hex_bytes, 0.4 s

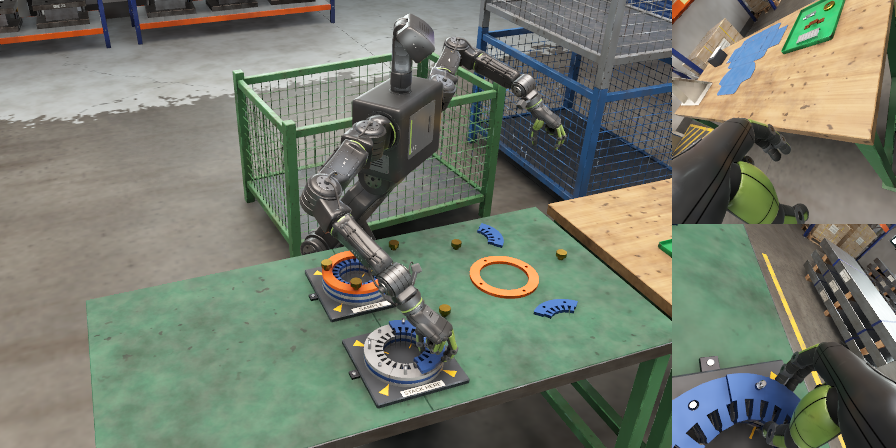R 226 1151 1250, 0 100 -1, 91 0 -42, 41, tips 15 17 124, 23 73 125, 6 73 125, -10 42 56, -22 41 51. L 727 1048 2196, 1 100 1, -91 1 42, 58, tips 15 -10 124, 24 -84 126, 7 -83 125, -10 -40 66, -21 -40 59. Base. Camera 1217, -1 53 85, 100 1 0

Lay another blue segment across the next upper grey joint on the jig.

8028048428008008009527E76B684280B8A681B7FC8A482B8067FC7F88008008007FB802801800800800642800800800800800800800800800800800800800800800800800800
